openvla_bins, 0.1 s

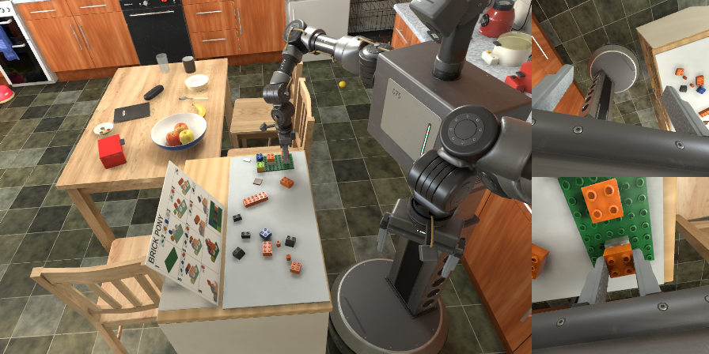R 83 -104 1560, 8 72 69, -8 -69 72, 30. L 282 153 697, 8 71 70, -85 -31 42, 110. Base. Camera 1078, -8 -71 -69

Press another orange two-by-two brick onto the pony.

128 128 128 128 128 128 3 128 128 128 128 128 128 255 128 128 128
